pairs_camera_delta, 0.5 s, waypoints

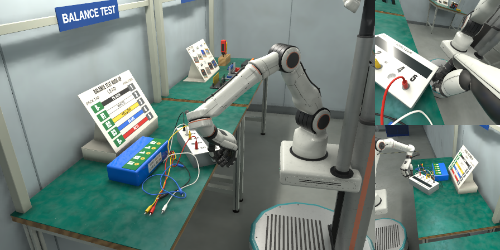R 125 144 1380, -11 78 61, 89 -19 40, 1, tips 21 59 177, 30 88 182, 5 73 178, -17 74 173, -41 85 157. Base. Camera 756, -5 -91 -42

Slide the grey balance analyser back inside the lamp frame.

position x=+8 y=-15 z=+30 rotation rx=-0.1 ry=-4.2 rz=-1.8 grip=+2 thumb thumb_x=+0 thumb_y=+0 thumb_z=+0 index index_x=+2 index_y=+5 index_z=+1 middle middle_x=+0 middle_y=+1 middle_z=+0 ring ring_x=+0 ring_y=+0 ring_z=+0 little little_x=+2 little_y=-4 little_z=-2 | base forward=+0 left=+1 turn_left=+0.1
